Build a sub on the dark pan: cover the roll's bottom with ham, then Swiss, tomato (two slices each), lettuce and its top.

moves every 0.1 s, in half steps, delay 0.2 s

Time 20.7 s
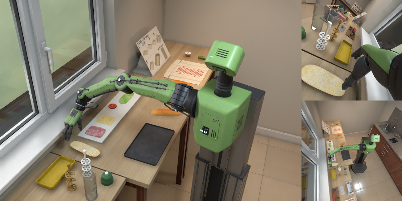C533 R405788600491600498448494415096t515491624i524602625m506602626r490540566e477706601

R545564507508500499500
R529538502
hold
hold
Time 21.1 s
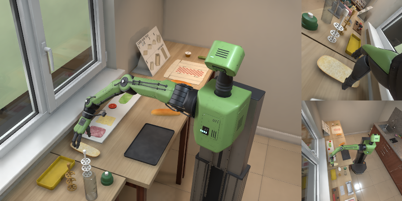C533 R415802603492600504448500415096t515491624i524602625m506602626r490540566e482710605

hold
hold
R502524499505500509500t500505500i500497500m500496500
R504550499511500519500
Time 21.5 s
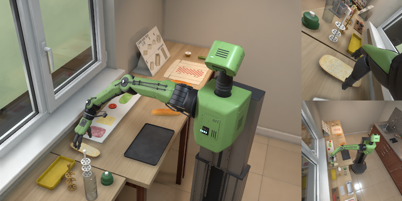C533 R415803602493600504448500415096t515491624i524602625m506602626r490540566e483710606

R506560498515500522500t500505500i500497500m500496500
R503552497512500521500t500503500i500496500m500496500
R503538497510500515500t500504501i500499500m500498500
R501526497506500511500t500512501i500495501m500495500r500500498
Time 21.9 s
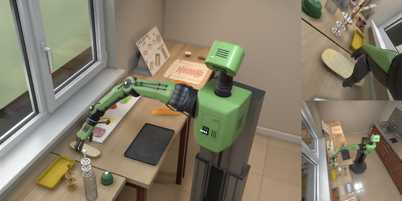C533 R416812603481597512448500415086t515497624i524598626m506598625r490540566e486714607

R499512498504500505500t500502500i500501500m500499500r500501500
Rt500507500i500497500m500496500r500500499
R500500500t500494499i500500499m501501500r500500501
R500500500500500500500i500500499
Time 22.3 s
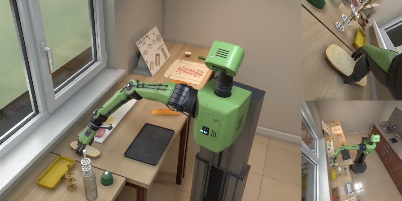C533 R416816602474595516447500415076t515504625i524595626m506594625r490541565e489719608

Rt500501500i500499500m500496500
Rt500504500i500495500
hold
Rt500503500i500496500m500495500
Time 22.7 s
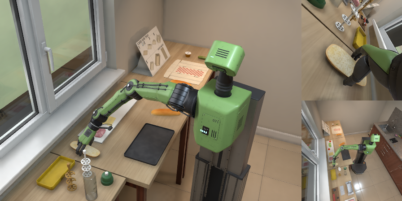C533 R416816602474595516447500415076t515502625i524594626m506592626r490540566e489719608

Rt500503500i500496500m500495500
Rt500503500i500495500m500495500
Rt500503500m500499500
Rt500498500i500495500
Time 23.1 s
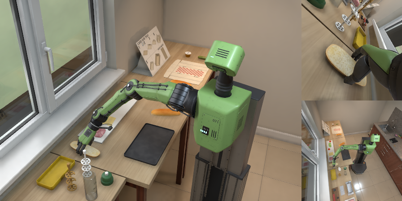C533 R416816602474595516447500415067t515506625i523589626m506587626r490540566e489719608

Ri500495500
hold
R500498500t500502500i500499500m500499500
R501496502499500498500t500506500m500497499r500500498
R501492502497500497500r500500497
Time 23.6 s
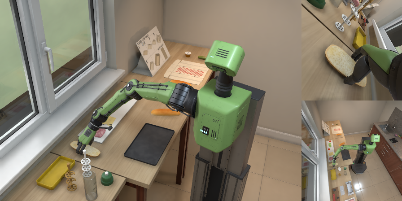C533 R416816602474595516447500415065t515504625i523583625m506586626r490540566e489719608

R500484500496500495500t500505500i500498500
R498476501495500491500i500496500m500497500r500500497
R498466501493500486500
R498458501489500481500t500505500r500501498
